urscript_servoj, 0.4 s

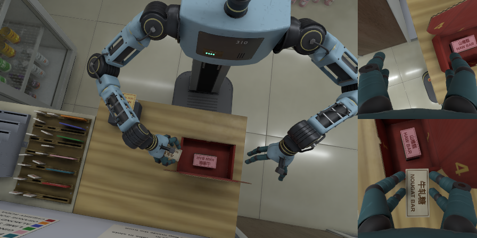R joints 30 49 -35 111 78 -77 54, 462 -146 964, 13 52 -84, 97 -25 -1, 41, tips 19 -29 131, 19 29 131, -19 30 131, -19 -30 131. L joints 44 63 -45 127 62 -80 124, 473 206 1021, 41 -18 -89, -35 -94 3, 112, tips 19 66 131, 19 -66 131, -19 -66 131, -19 66 132. Torso joints 756. Base. Camera 531 -107 1919, -21 -3 -98, -12 99 0
servoj([0.5319, 0.8629, -0.6096, 1.9397, 1.3553, -1.3500, 0.9510]) # right
rq_move(161) # right
set_thumb([0.019, -0.029, 0.131]) # right
set_index([0.019, 0.029, 0.131]) # right
set_middle([-0.019, 0.030, 0.131]) # right
set_ring([-0.019, -0.030, 0.131]) # right
servoj([0.7743, 1.1081, -0.7918, 2.2177, 1.0889, -1.3885, 2.1664]) # left
rq_move(0) # left
set_thumb([0.019, 0.066, 0.131]) # left
set_index([0.019, -0.066, 0.131]) # left
set_middle([-0.019, -0.066, 0.131]) # left
set_ring([-0.019, 0.066, 0.132]) # left
set_torso([0.756])
set_base([0.000, 0.000, 0.0000])

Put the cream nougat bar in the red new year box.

servoj([0.7360, 0.4887, -0.8268, 1.7371, 1.2215, -1.4229, 0.9246]) # right
set_middle([-0.019, 0.023, 0.130]) # right
set_ring([-0.019, -0.023, 0.130]) # right
servoj([0.7727, 1.1110, -0.7905, 2.2208, 1.0904, -1.3863, 2.1671]) # left
rq_move(1) # left
set_index([0.019, -0.065, 0.132]) # left
set_middle([-0.019, -0.065, 0.132]) # left
set_base([0.000, 0.000, -0.0002])
